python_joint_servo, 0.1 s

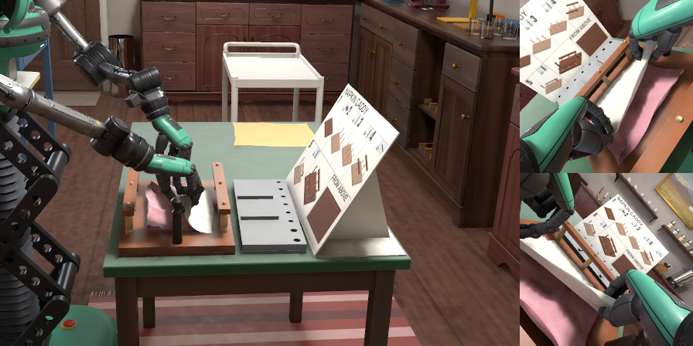R joints 6 79 -45 114 -5 -25 73, 407 -322 834, 27 -4 -96, 93 27 25, 0, tips 13 35 125, 20 48 121, 4 49 121, -10 38 59, -21 37 55. L joints 38 5 -68 89 20 -77 51, 368 -134 834, -21 -2 -98, -92 35 19, 0, tips 11 -36 125, 21 -47 121, 4 -49 120, -10 -38 58, -21 -37 55. Torso joints 324. Base. Camera 374 -1683 1406, 13 93 -34, 99 -13 3
right.servo_j([0.099, 1.379, -0.783, 1.996, -0.089, -0.430, 1.270])
right.gripper.move(0.000)
right.move_thumb(0.013, 0.035, 0.125)
right.move_index(0.020, 0.048, 0.121)
right.move_middle(0.004, 0.049, 0.121)
right.move_ring(-0.010, 0.038, 0.059)
right.move_little(-0.021, 0.037, 0.055)
left.servo_j([0.669, 0.092, -1.192, 1.555, 0.341, -1.347, 0.888])
left.gripper.move(0.000)
left.move_thumb(0.011, -0.036, 0.125)
left.move_index(0.021, -0.047, 0.121)
left.move_middle(0.004, -0.049, 0.120)
left.move_ring(-0.010, -0.038, 0.058)
left.move_little(-0.021, -0.037, 0.055)
torso.move(0.324)
base.move(0.000, 0.000, 0.000)

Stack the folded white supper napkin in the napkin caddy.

right.servo_j([0.080, 1.383, -0.779, 1.998, -0.120, -0.427, 1.299])
right.move_thumb(0.014, 0.038, 0.124)
right.move_index(0.020, 0.046, 0.120)
right.move_middle(0.004, 0.049, 0.120)
left.servo_j([0.661, 0.094, -1.191, 1.554, 0.346, -1.342, 0.888])
left.move_thumb(0.012, -0.038, 0.124)
left.move_index(0.021, -0.045, 0.119)
left.move_middle(0.004, -0.048, 0.120)
left.move_ring(-0.010, -0.038, 0.059)
left.move_little(-0.020, -0.037, 0.055)
